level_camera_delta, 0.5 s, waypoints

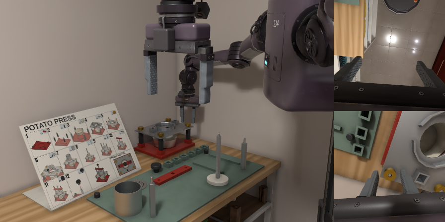R 95 478 1604, 0 100 1, -95 0 32, 42. L 17 132 622, 0 100 0, 77 0 -64, 110. Base. Camera 615, 0 26 97, 100 1 0

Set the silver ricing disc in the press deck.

R473494385500437499493 L500500500 B500500500
